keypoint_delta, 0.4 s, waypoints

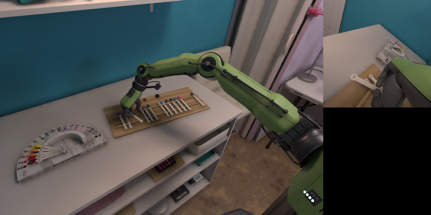R -113 604 660, 2 100 3, -75 4 -67, 0, tips 17 35 106, 19 55 107, 6 43 70, -10 40 62. Base. Camera 659, 3 64 77, 100 -4 0

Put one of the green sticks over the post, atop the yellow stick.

R512473442493497527509501517t500502499i500499499m500500500r500500500 B500500500
